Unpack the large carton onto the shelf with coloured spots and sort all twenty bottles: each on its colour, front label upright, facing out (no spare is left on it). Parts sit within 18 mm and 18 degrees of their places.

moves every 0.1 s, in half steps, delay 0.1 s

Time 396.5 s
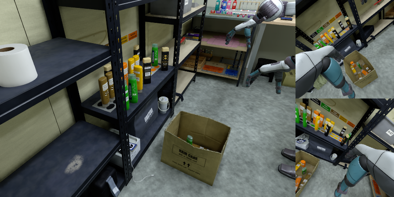C533 R653600575500600500420500560119t521486652i530630654m506630655e747558648 L655627473500600500580500440119t521513652i530370654m506370654e744600370

hold
R503508508t500503501i500497501m500496500 L496504500507496494500t500497501i500503501m500504500
R508522521498500499500t500507501i500493501m500493500 L486510503514488487500t500493501i500507501m500507500
R518544540497500497500t500510501i500490501m500490500 L479514504521482481500t500490501i500510501m500510500
R523562558495500496500t500511500i500490500m500489500 L476516505525480478500t500489500i500510500m500511500
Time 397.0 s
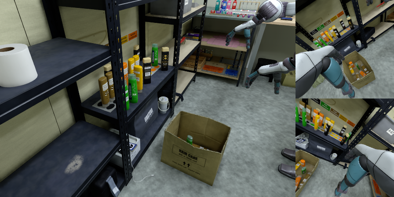C533 R654603577501600500420501560112t521492653i530624655m506625654e749560649 L654628474506600507583499445113t522508653i530376655m506375654e744601371

R530578572496500494500t500510500i500490500m500489500e573530538 L476516505530480476500t500490500i500510500m500511500
R535588580495500496500t500510500i500490500m500489500e583528540 L473514506533478473500t500490500i500510500m500511500
R538592584495500496500t500511500i500489500m500489500e588528538 L471514507535478469500t500489500i500510500m500511500
R539592586495500496500t500511500i500490500m500489500e587530531 L467514512538476468500t500489500i500510500m500511500
